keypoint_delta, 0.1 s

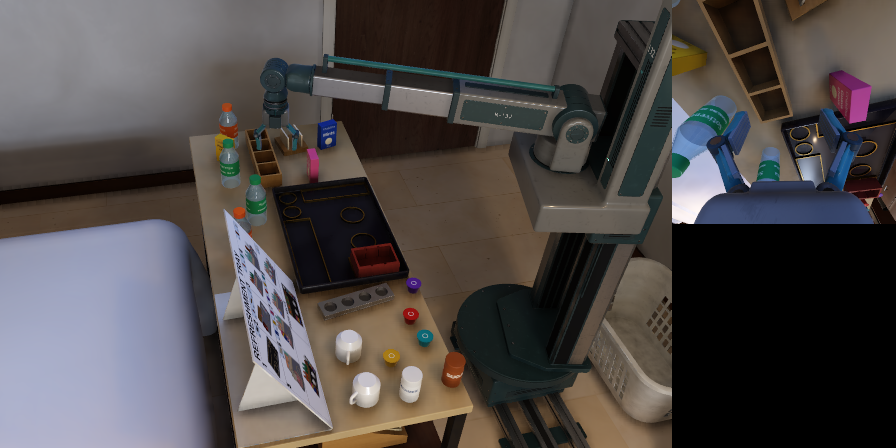R -128 1118 1615, 0 100 -1, 100 0 2, 86. Base. Camera 1225, 2 66 75, 100 -4 0

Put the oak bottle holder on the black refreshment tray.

R461518556503500479498500521
